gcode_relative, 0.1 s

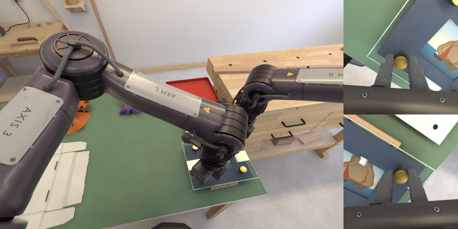R 461 -214 63, 0 0 -100, 75 -66 1, 22. L 323 -100 63, 0 0 -100, 71 -70 0, 22. Base. Head 2 50. Camera 132 0 602, 64 2 -77, 4 -100 0

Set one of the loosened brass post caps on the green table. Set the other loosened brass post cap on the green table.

T1 G91 G1 X0.0 Y0.1 Z0.5 A0.0 B0.2 C12.7 S0.0
T2 G91 G1 X0.0 Y0.0 Z0.0 A0.1 B-0.1 C12.8 S0.0
